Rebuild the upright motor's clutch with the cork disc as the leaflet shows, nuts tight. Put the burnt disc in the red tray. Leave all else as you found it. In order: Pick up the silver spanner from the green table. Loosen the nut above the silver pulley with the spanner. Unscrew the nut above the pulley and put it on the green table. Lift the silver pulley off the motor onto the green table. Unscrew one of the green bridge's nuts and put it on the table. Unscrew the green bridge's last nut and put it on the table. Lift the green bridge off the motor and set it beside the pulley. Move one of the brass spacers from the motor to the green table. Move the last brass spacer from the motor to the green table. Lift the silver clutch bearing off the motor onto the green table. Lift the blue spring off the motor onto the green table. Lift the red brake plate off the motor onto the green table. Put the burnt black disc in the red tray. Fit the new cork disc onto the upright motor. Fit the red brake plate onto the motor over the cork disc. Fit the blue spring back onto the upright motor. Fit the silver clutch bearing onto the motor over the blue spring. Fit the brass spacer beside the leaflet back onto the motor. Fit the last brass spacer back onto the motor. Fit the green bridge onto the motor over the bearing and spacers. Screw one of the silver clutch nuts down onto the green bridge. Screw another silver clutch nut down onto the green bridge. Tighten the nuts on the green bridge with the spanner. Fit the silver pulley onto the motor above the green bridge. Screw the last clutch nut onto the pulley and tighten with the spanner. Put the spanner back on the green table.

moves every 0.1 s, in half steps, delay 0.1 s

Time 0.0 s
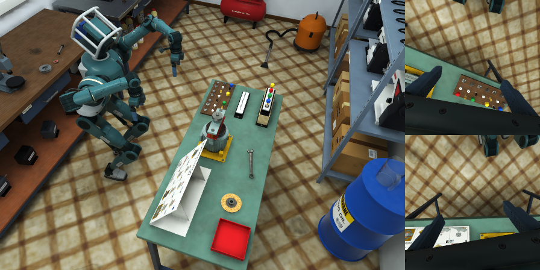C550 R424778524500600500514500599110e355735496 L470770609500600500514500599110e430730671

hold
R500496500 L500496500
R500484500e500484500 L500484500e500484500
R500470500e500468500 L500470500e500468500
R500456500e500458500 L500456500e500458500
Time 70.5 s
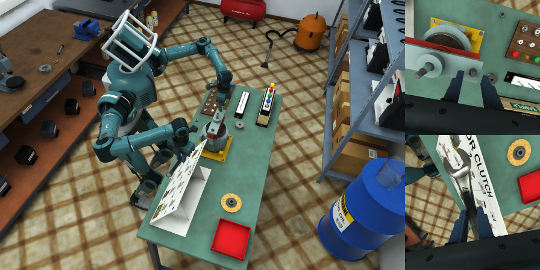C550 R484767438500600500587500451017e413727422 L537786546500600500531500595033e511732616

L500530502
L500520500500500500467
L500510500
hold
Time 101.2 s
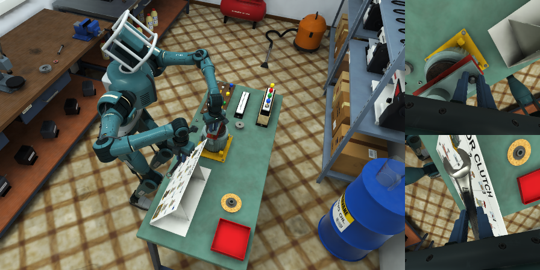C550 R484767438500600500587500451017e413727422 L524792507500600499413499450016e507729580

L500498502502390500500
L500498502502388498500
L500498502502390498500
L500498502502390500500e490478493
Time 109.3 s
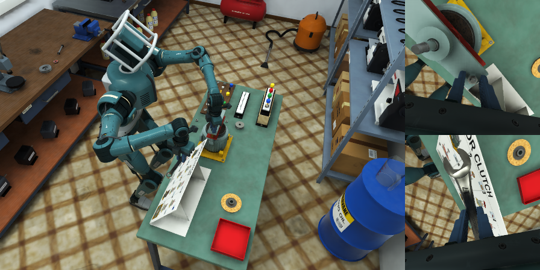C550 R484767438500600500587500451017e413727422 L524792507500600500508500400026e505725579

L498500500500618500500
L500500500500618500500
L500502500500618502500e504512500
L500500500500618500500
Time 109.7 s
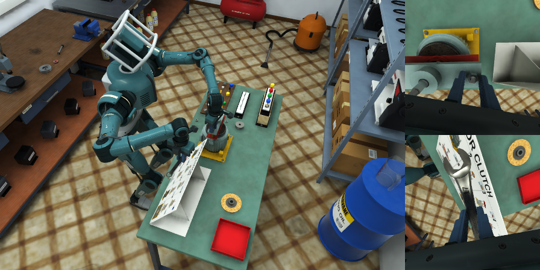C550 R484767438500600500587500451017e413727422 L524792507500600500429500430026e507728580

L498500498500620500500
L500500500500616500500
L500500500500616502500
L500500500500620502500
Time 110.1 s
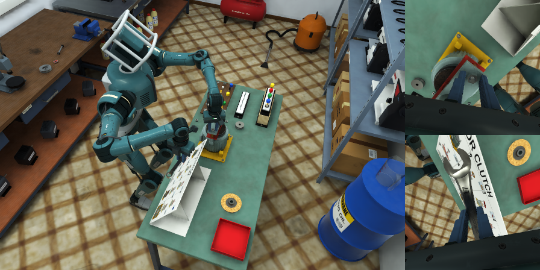C550 R484767438500600500587500451017e413727422 L524792507500600500400500510026e508731581

L500500500500618500500
L500500500500618500500
L500502500500618502500
L500500500500618502500e500504502
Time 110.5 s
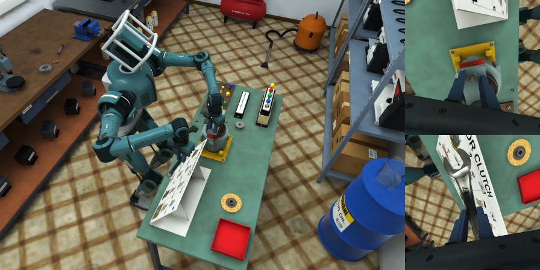C550 R484767438500600500587500451017e413727422 L524792507500600500435500576026e508734581

L500500500498618500500
L500498500498618500500
L500500500500620500500
L500500500500618500500
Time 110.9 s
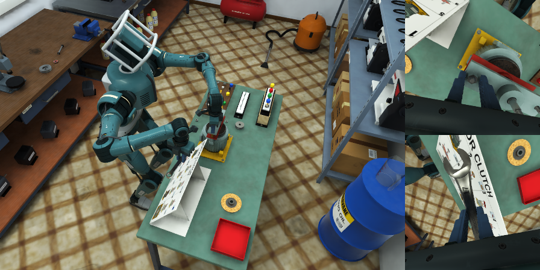C550 R484767438500600500587500451017e413727422 L524791507500600499527501596026e509736581

L498500500500610500500
L500500500500568500500
L500502500502526500500
hold
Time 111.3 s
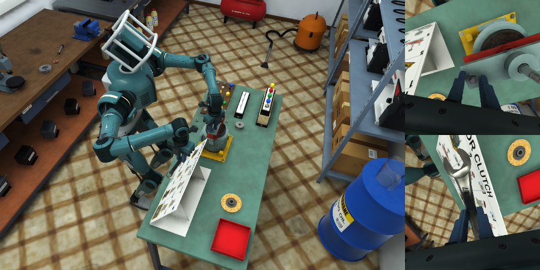C550 R484767438500600500587500451017e413727422 L524792507500600500579500562026e509737581

L500500500500500500500
hold
L500500502500500500474
hold
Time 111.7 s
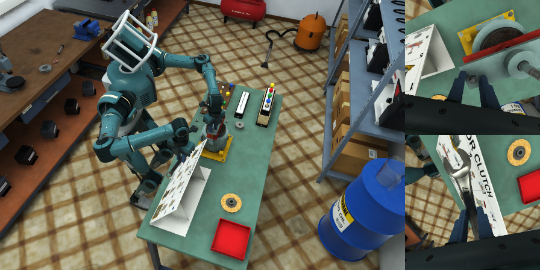C550 R484767438500600500587500451017e413727422 L524792507500600500579500561026e509737581

L500500500
hold
L500500500500492500500
L500498500500452500500
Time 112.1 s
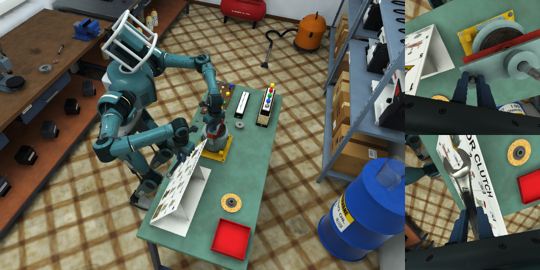C550 R484767438500600500587500451017e413727422 L524792507500600500579500561016e509737581

L500498500500408500500
L500498500500386500500
L500498500500380500500e498486498
L500498500500382498500
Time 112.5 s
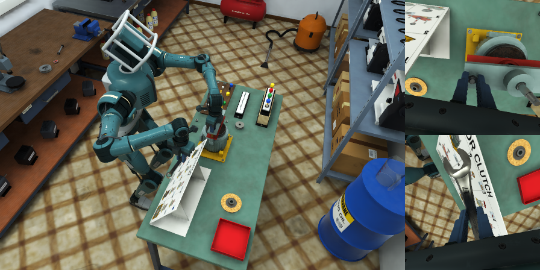C550 R484767438500600500587500451017e413727422 L524792507500600500535500594016e509737581

L500498500500384498500
L500498500500382498500
L500498502500382500500
L500498502500382500500
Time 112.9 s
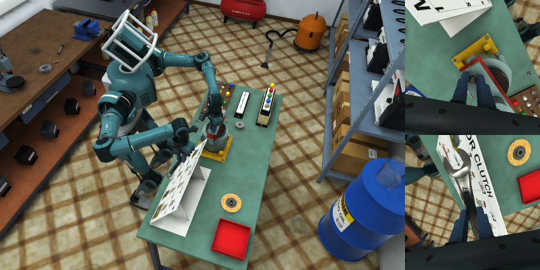C550 R484767438500600500587500451017e413727422 L524792507500600500450500587016e508734581

L500498502502382500500e494482496
L500498502502380498500
L500498502502382498500
L500498502502382500500
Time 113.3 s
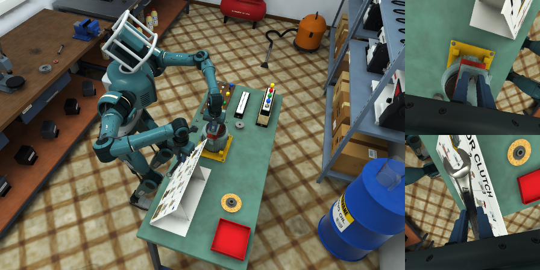C550 R484767438500600500587500451017e413727422 L524792507500600500402500518016e508731580

L500498502500384500500
L500498502502382498500
L500498502502382500500
L500498502500382500500e492476494
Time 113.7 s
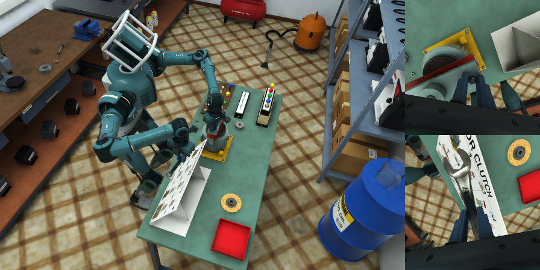C550 R484767438500600500587500451017e413727422 L524792507500600500423500436016e507729580

L500498502502382498500
L500498502502382498500
L500498502502382500500
L500498502500380500500
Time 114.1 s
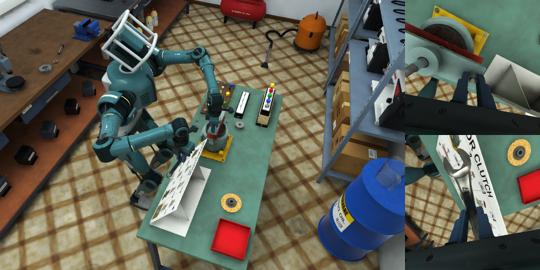C550 R484767438500600500587500451017e413727422 L524792507500600500511500401016e505723579

L500498502500382498500
L500498502502384500500
L500498500502392500510
L502498500502430500500
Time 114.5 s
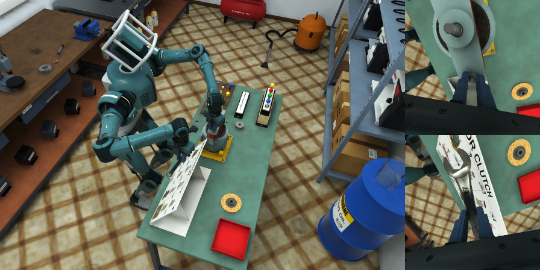C550 R484767438500600500587500451017e413727422 L524792507500600499576500436016e503721578

L500498500500474500500
hold
L500500500500508500500
L500500500500546500500
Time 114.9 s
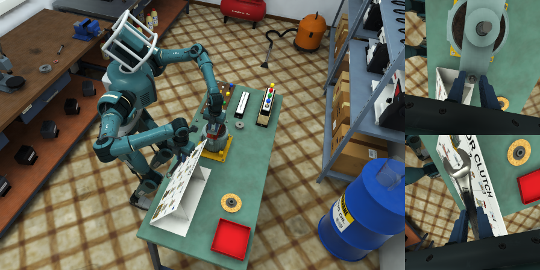C550 R484767438500600500587500451017e413727422 L524791507500600500593500462026e502719577

L500500500500588500500
L500500500500610500500
L500500500500614500500
L500500500500614500500
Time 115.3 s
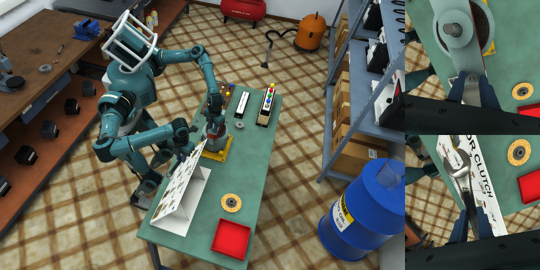C550 R484767438500600500587500451017e413727422 L524791507500600500560500420026e504722578

L500502502500614500500
L500500500500614500500
L498500500500614500500e504510502
L500500500500614500500
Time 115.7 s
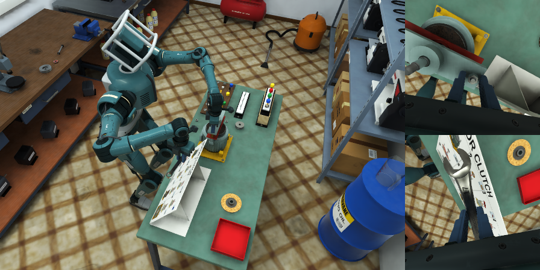C550 R484767438500600500587500451017e413727422 L524791507500600500470500404026e506726580

L500500500500612500500
L500500500500614502500
L500500500500614502500
L500502500500614500500
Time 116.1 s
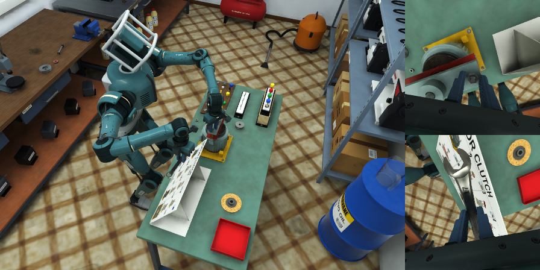C550 R484767438500600500587500451017e413727422 L524791507500600500414500448026e507729580

L500500500500612500500
L498500500500614502500
L498500500500614502500
L500500500498614500500e504508502
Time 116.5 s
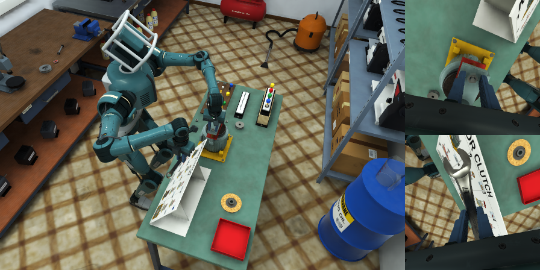C550 R484767438500600500587500451017e413727422 L524791507500600500404500529026e508732580

L500500500500614500500
L500500500500614500500
L500500500500606502500
L500500500500568502500
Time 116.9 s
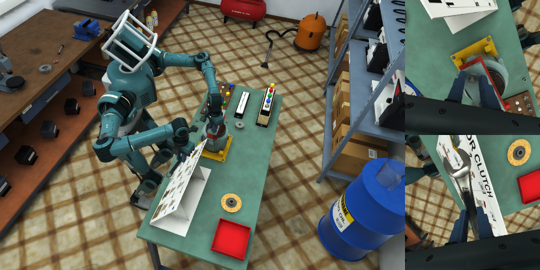C550 R484767438500600500587500451017e413727422 L524791507500600500458500591026e509734581

L500500500500524500500
hold
L500500500500500500500
hold
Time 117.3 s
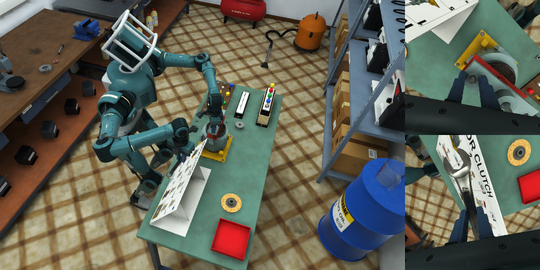C550 R484767438500600500587500451017e413727422 L524791507500600500487500599026e509735581

hold
L500500500500500500474
hold
hold
hold
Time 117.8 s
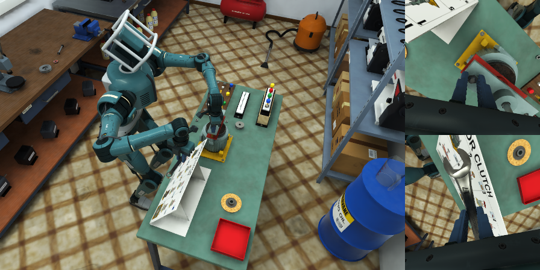C550 R484767438500600500587500451017e413727422 L524791507500600500487500599016e509735581

L500500500500492500500
L500500500500452500500
L500500500500410500500e496484500
L500500500500390498500
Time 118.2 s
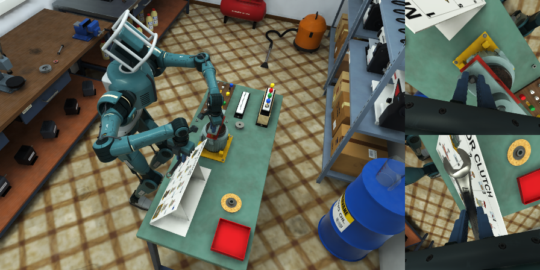C550 R484767438500600500587500451017e413727422 L524791507500600500464500593016e509735581

L500500500500384498500
L500500502500386500500
L500500502500384500500
L500500502502384500500
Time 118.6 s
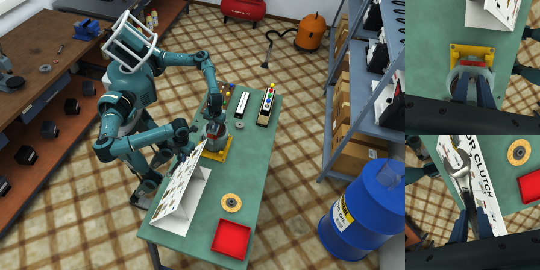C550 R484767438500600500587500451017e413727422 L524791507500600499406500535016e508732581

L500500500502386500500
L500500502502386498500
L500500502502386498500
L500500502502384498500
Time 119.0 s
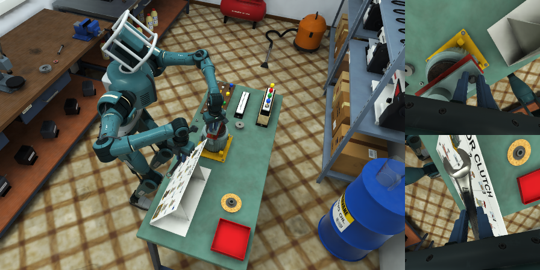C550 R484767438500600500587500451017e413727422 L524791507500600500412500452016e507730580

L500500502500386498500e494480494
L500500502500386500500
L500500502502384500500
L500500502502384500500
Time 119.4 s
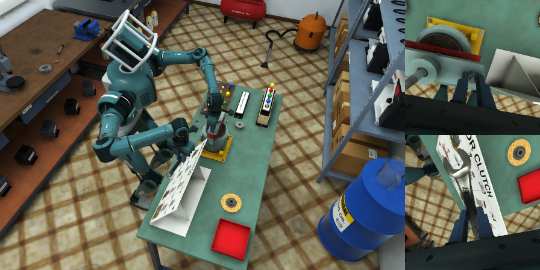C550 R484767438500600500587500451017e413727422 L524791507500600499477499403016e506726580

L500500502502384500500
L502500502502386500500
L502498502502384498500
L502498502502384498500e485474489
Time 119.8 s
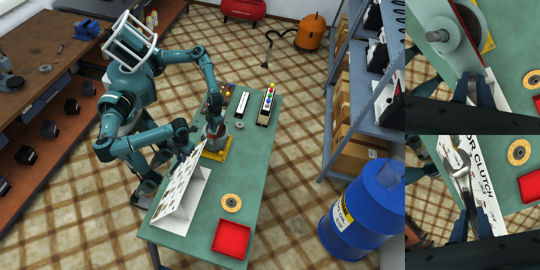C550 R484767438500600500587500451017e413727422 L524791507500600500567500426016e504722578

L502498502500392500500
L500492500500432500500
L500488500500476500500
L502490500
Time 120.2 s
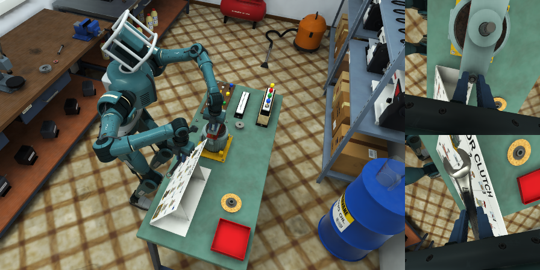C550 R484767438500600500587500451017e413727422 L524790507500600500595500468016e502718577

L500496500500500500500
hold
hold
L500478500
L498456504500508500500
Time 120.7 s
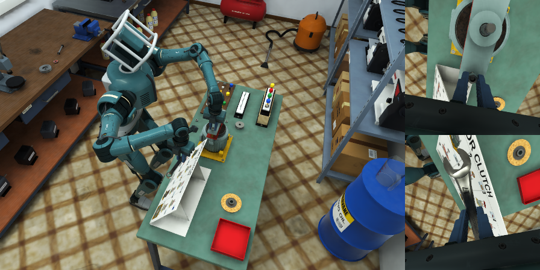C550 R484767438500600500587500451017e413727422 L524789507500600500595500468016e502718577

L481442527500542500500
L463442552500580500500
L448466575500602500500
L441498589500608502500
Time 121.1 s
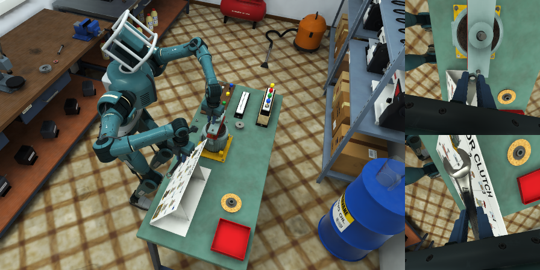C550 R484767438500600500587500451017e413727422 L519777515500600499575499434016e502711590

L437528596502610502500
L439546596502610502500
L447562593500612502500
L457574589500612502500e513542581
